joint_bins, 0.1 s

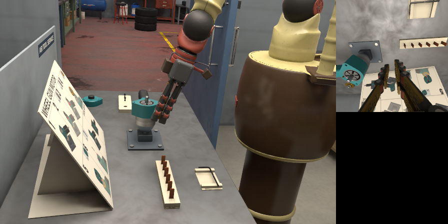R joints -42 6 56 91 -41 14 67, 463 339 156, 31 7 -95, -24 97 -1, 15. Torso joints 410. Base. Camera 364 1201 527, 8 -92 -39, -99 -12 8

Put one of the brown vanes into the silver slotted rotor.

120 112 164 103 103 132 159 30 128 128 128 128
